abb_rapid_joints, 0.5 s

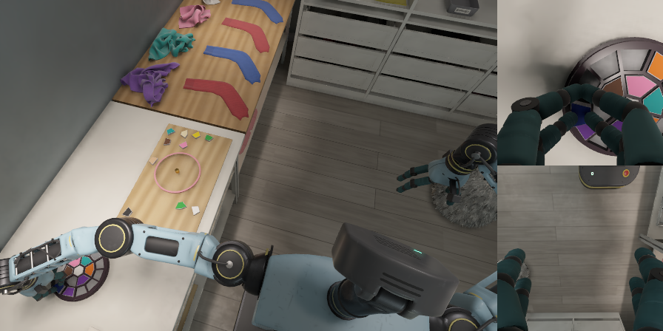R joints 105 52 -72 106 -71 115 150, 412 -212 1091, 0 0 -100, 0 100 0, 112, tips 19 -66 131, 19 66 131, -19 66 131, -19 -66 131. L joints 107 88 94 41 -102 -74 29, -95 785 827, 4 9 -100, 92 -40 0, 0, tips 19 6 128, 19 -4 127, -19 -10 130, -19 13 131. Torso joints 630. Base. Camera -54 178 1791, 49 12 -86, 28 -96 2
T_ROB_R: MoveAbsJ [104.7,51.9,-72.2,106.3,-71.4,115.0,149.9], vmax, fine, tool0;
T_ROB_R: g_MoveTo 111.7;
T_ROB_R: Set_thumb [18.6,-65.8,131.2];
T_ROB_R: Set_index [18.6,65.7,131.2];
T_ROB_R: Set_middle [-18.6,65.7,131.2];
T_ROB_R: Set_ring [-18.6,-65.7,131.2];
T_ROB_L: MoveAbsJ [107.4,88.2,94.3,40.8,-101.9,-73.8,28.5], vmax, fine, tool0;
T_ROB_L: g_MoveTo 0.0;
T_ROB_L: Set_thumb [18.6,5.8,127.8];
T_ROB_L: Set_index [18.6,-3.8,127.3];
T_ROB_L: Set_middle [-18.6,-10.4,130.5];
T_ROB_L: Set_ring [-18.6,12.8,130.5];
Set_torso [629.8];
Set_base [0.0,0.0,0.0];

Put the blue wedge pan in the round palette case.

T_ROB_R: MoveAbsJ [104.7,51.9,-72.2,106.3,-71.5,115.0,150.0], vmax, fine, tool0;
T_ROB_L: MoveAbsJ [107.8,88.0,95.0,41.2,-102.6,-72.7,28.3], vmax, fine, tool0;
T_ROB_L: Set_thumb [18.6,-12.1,116.9];
T_ROB_L: Set_index [18.6,23.1,107.4];
T_ROB_L: Set_middle [-18.6,25.6,104.5];
T_ROB_L: Set_ring [-18.6,-23.2,105.5];
